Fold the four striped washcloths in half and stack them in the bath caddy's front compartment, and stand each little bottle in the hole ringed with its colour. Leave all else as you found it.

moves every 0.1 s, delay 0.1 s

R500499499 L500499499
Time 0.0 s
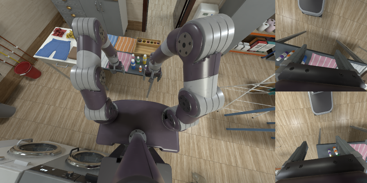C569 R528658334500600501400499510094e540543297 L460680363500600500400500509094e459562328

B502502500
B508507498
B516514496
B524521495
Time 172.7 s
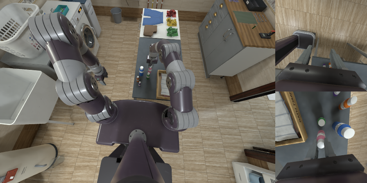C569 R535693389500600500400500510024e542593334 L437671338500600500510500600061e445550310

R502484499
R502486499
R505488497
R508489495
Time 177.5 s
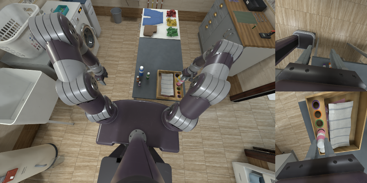C569 R607688351500600500400500510024e585574316 L437671338500600500510500600061e445550311

R499503499
R500504499
R500504499
R500504499
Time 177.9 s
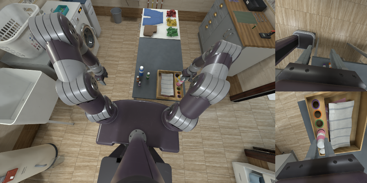C569 R607690351500600500400500510024e586576316 L437671338500600500510500600061e445550311

R499504499
R499505499
R500506499
R500507499
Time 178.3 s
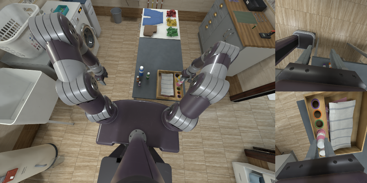C569 R607692351500600500400500510024e586577317 L437671338500600500510500600061e444550311

R500508499
R499508499
R499508499
R500507499
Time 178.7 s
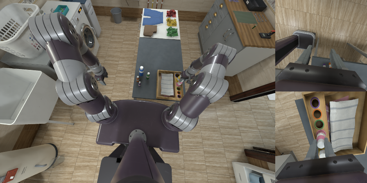C569 R607696351500600500400500510024e587581318 L437671338500600500510500600061e444550311

R500505499
R499503499
hold
hold
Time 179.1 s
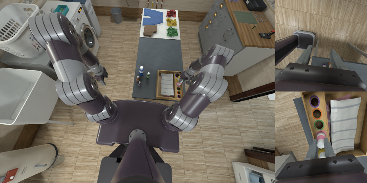C569 R607699351500600500400500510024e587583319 L437671338500600500510500600061e444550311

R500500499500500500516
hold
hold
hold
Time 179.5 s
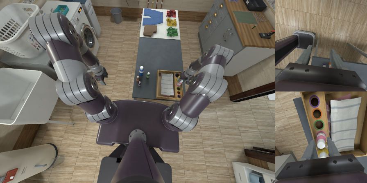C569 R607699351500600500401500510040e587583319 L437671338500600500510500600061e445550311

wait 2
R499495499
R499490499
R499484499
R499481499
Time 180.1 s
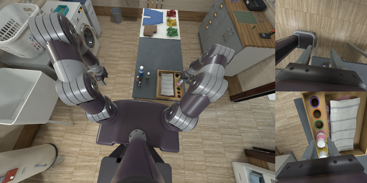C569 R607697351500600500401500510040e587581318 L437671338500600500510500600061e444550311

R499483500
R498488500
R496493500
R492496502
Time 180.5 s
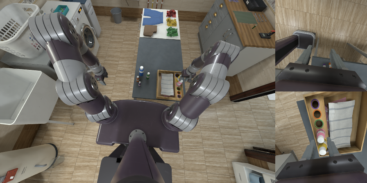C569 R606691351500600500400500510040e585576317 L437671338500600500510500600061e445550311

R486498504
R480499505
R474498506
R469498508
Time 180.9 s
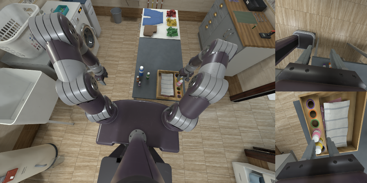C569 R600690353500600500401500510040e581575318 L437671338500600500510500600061e444550311

R465499510
R462499511500500501503
R459498512
R458498512
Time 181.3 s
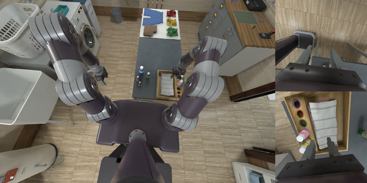C569 R585690358500600500401500510043e572574321 L437671338500600500510500600061e445550311

R457499512
R457499512
R457499513
R458499513
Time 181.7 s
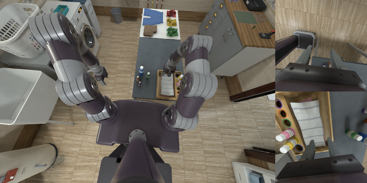C569 R566689363500600500401500510043e560575324 L437671338500600500510500600061e445550311

R460499512500500500500
R463499512
R466499510
R470499509
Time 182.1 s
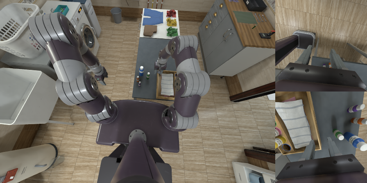C569 R548689369501600499401501510043e549577327 L437671338500600500510500600061e445550311

R476500507
R480500506
R484503504
R488507504
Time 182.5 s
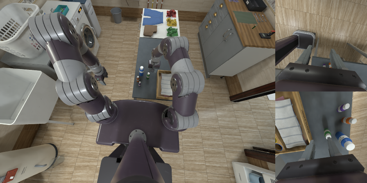C569 R537689373500600500401500510043e542579328 L437671338500600500510500600061e445550310

R489511503
R490513502
R493512501
R496509501
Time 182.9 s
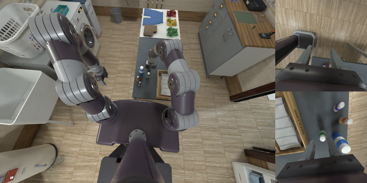C569 R532693375500600499401500510043e539585330 L437671338500600500510500600061e445550311

R499504500
hold
hold
hold
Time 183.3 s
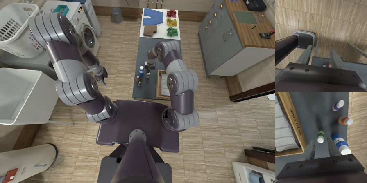C569 R530697375500600500401500510043e538587330 L437671338500600500510500600061e445550310

hold
hold
R501499499
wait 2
R501502498
R501504498
R501507499
R501509499
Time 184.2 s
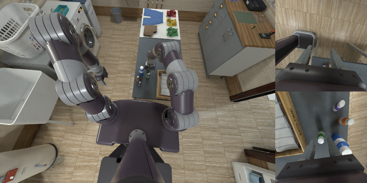C569 R530698375500600500401500510043e538588331 L437671338500600500510500600061e445550311

R501510498
R501510498
R501508499
R501505499
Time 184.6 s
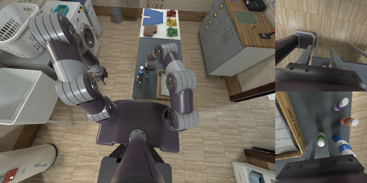C569 R530703375500600500401500510043e538591332 L437671338500600500510500600061e445550310

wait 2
R501499499
hold
R501499499500500500497
hold
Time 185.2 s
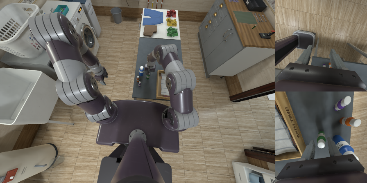C569 R530704375500600500401500510043e538593332 L437671338500600500510500600061e445550310

R500499499501500500497
hold
R501499499500500500497
hold
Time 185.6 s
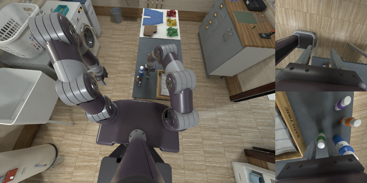C569 R530704375500600500401500510037e538592332 L437671338500600500510500600061e445550310

R501499499500500500497
hold
R500499499500500500497
hold
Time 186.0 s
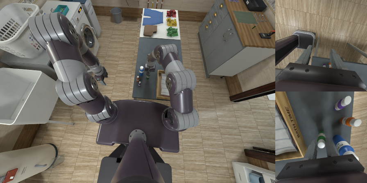C569 R531704375500600500401500510031e538592332 L437671338500600500510500600061e445550310

R501499499500500500497
hold
R501499499500500500497
hold
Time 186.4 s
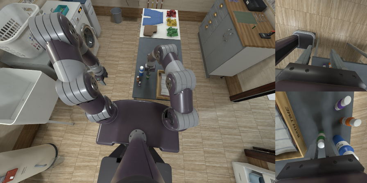C569 R531704375500600500401500510025e538592332 L437671338500600500510500600061e445550310

R500499499500500500497
hold
R501499499500500500497
R501499499500500501497
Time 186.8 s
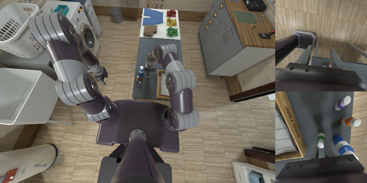C569 R530704375500600500401500510021e538593332 L437671338500600500510500600061e445550310

hold
R500499498501500500497
hold
hold
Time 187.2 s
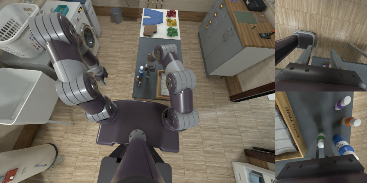C569 R530704375500600500401500510021e538592332 L437671338500600500510500600061e445550310

R501497500
R501494500
R501490499
R501487498
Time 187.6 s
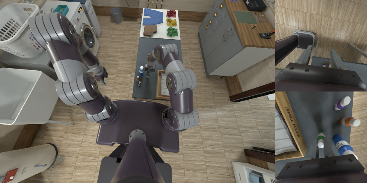C569 R530703375500600500401500510021e538591331 L437671338500600500510500600061e445550310

R501484498
R501482499
R501482499
R502483499
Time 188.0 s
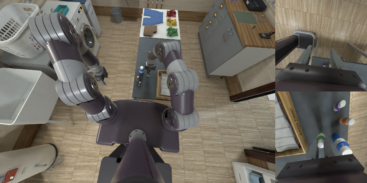C569 R531698375500600501401500510021e539586330 L437671338500600500510500600061e445550310

R502484500
R502486499
R504488497
R508489495
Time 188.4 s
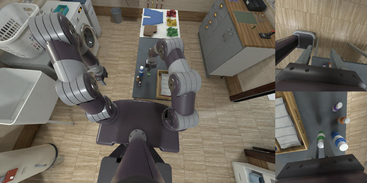C569 R531690375500600501401500510021e539581328 L437671338500600500510500600061e445550310

R512490493
R516491491
R519493490
R520495489
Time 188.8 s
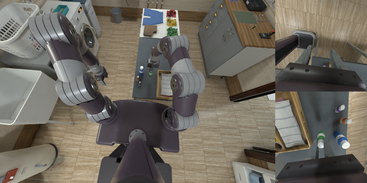C569 R535686373500600501401500510021e543576326 L437671338500600500510500600061e445550310

R523497488
R525499486
R529499484
R533499483
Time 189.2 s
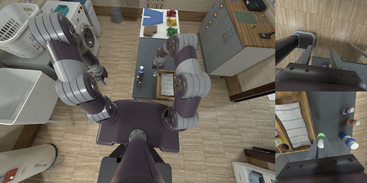C569 R544685368500600501401500510021e548573324 L437671338500600500510500600061e445550311

R537499480499500500500
R539499479
R541499479
R542499478
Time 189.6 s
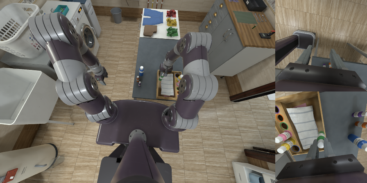C569 R562685359499600500401499510021e558569321 L437671338500600500510500600061e445550311

R542499478
R541499479
R539500480
R536500481
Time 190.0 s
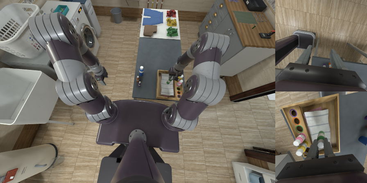C569 R580685350499600500401499510021e570567317 L437671338500600500510500600061e445550311

R533499483
R529499486
R524499489
R519499492
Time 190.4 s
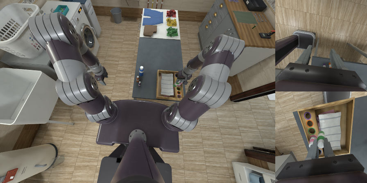C569 R595685343500600500401500510021e579567312 L437671338500600500510500600061e445550311

R514500494
R511502496
R509504497
R508506497
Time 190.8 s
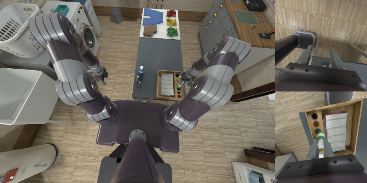C569 R601685341500600500401500510021e583568311 L437671338500600500510500600061e445550311

R508507497
R506506497
R504505497
R503503498
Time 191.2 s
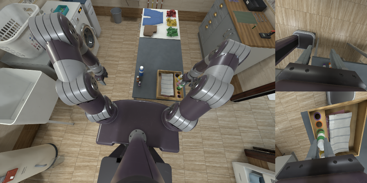C569 R605689339500600500401500510021e586571311 L437671338500600500510500600061e444550311

hold
hold
hold
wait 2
R498499499
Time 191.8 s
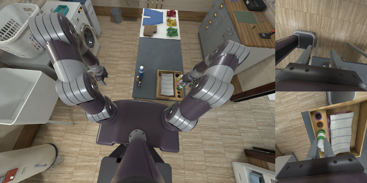C569 R606690339500600500401500510021e587572312 L437671338500600500510500600061e445550311

hold
hold
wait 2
R500500500
R500501500
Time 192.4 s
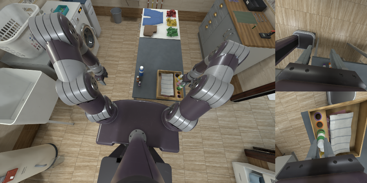C569 R605690339500600500401500510021e586572312 L437671338500600500510500600061e445550311

R500502499
R500503499
R500503499
R500503499
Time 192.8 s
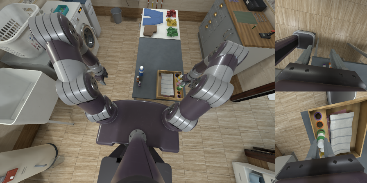C569 R606691339500600500401500510021e587573312 L437671338500600500510500600061e445550311

R500503499
R500504499
R500505499
R499505499
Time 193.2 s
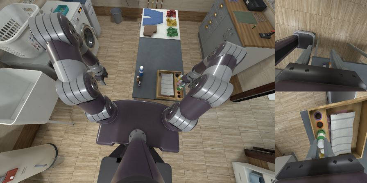C569 R606693340500600500401500510021e587574313 L437671338500600500510500600061e445550311

R499505499
R500506499
R500507499
R499508498
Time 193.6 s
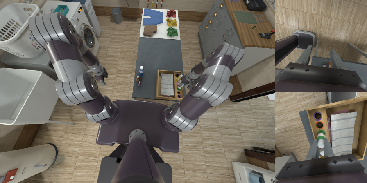C569 R606696339500600500401500510021e588577314 L437671338500600500510500600061e445550311

R499508499
R500508499
R500507499
R500505499
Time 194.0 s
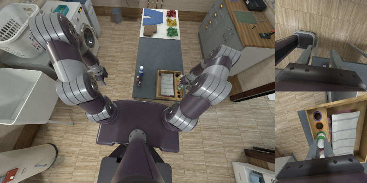C569 R606700339500600500401500510021e589580315 L437671338500600500510500600061e445550311

R500503499
hold
hold
R500500500500500500516
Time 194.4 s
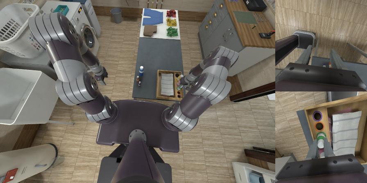C569 R606702339500600500401500510021e589582315 L437671338500600500510500600061e445550311

hold
hold
R499499499
hold
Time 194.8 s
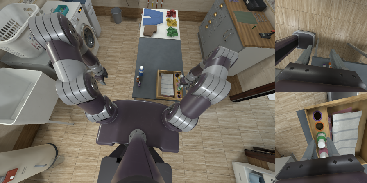C569 R606702339500600500401500510037e589582315 L437671338500600500510500600061e444550311

hold
R500499499
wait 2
R500495499
R499491499
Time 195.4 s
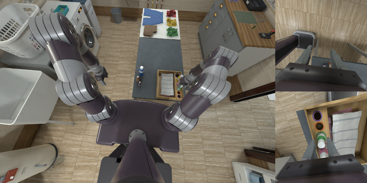C569 R606702339500600500401500510037e589582316 L437671338500600500510500600061e445550311

R499486499
R499483499
R499483499
R498485499
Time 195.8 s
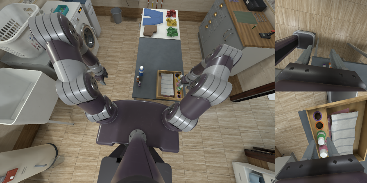C569 R606698339500600500401500510037e588577314 L437671338500600500510500600061e444550311

R495488500
R492490503500500500504
R488492505
R483492506500500500503
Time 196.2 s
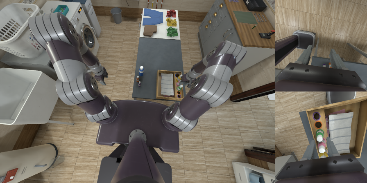C569 R604691340500600500401500510041e585573313 L437671338500600500510500600061e444550311

R479493507
R476494509
R475495510
R475496510500500501503
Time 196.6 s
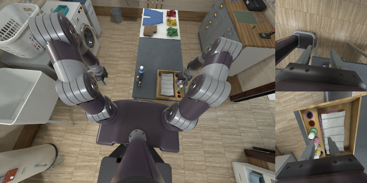C569 R596689343501600500401501510044e579570315 L437671338500600500510500600061e445550311

R474497511
R473497513
R469497515
R466498517501499500503
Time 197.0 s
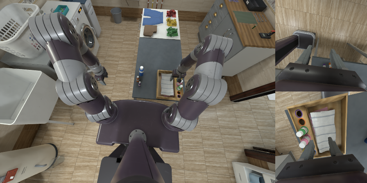C569 R583687349500600500401500510047e572570317 L437671338500600500510500600061e445550311

R463498519
R460498520
R459498521
R458498522
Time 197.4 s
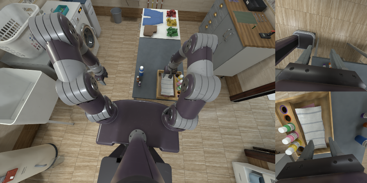C569 R569687357501600500400501509050e561571321 L437671338500600500510500600061e445550311

R457498523
R457499522500500501503
R458499522
R460498522
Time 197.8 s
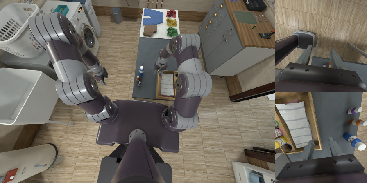C569 R550686367501600500400501509051e549574325 L437671338500600500510500600061e445550311

R462498520
R464499519
R468499517501500500500
R471499516
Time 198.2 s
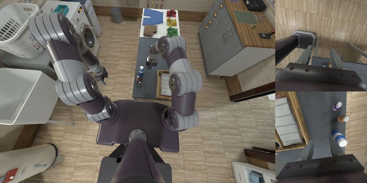C569 R531686378500600499400500509053e539580329 L437671338500600500510500600061e445550310

R477499513
R482499510
R485501507
R487502506
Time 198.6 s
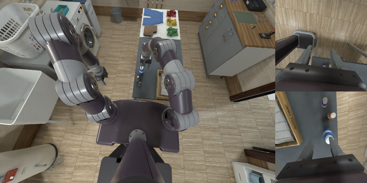C569 R519686384501600500400501509053e533586330 L437671338500600500510500600061e445550310

R489504505
R491504505
R494504503
R496503501
